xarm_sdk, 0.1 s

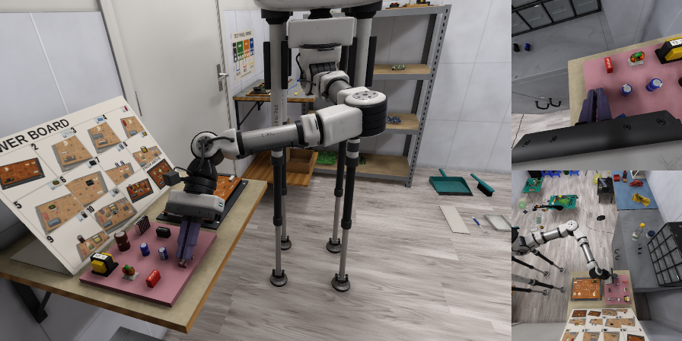R 851 -280 25, 69 -12 -71, -17 -99 0, 5. Base. Camera 1258 -48 437, -87 -16 -47, -15 99 -6
arm.set_servo_cartesian([850.7, -280.3, 25.0, 179.9, -44.8, -9.5])
arm.set_gripper_position(35)
base.move(0.0, 0.0, 0.0)

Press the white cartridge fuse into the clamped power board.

arm.set_servo_cartesian([845.7, -279.8, 39.0, 179.9, -44.8, -9.5])
arm.set_gripper_position(0)
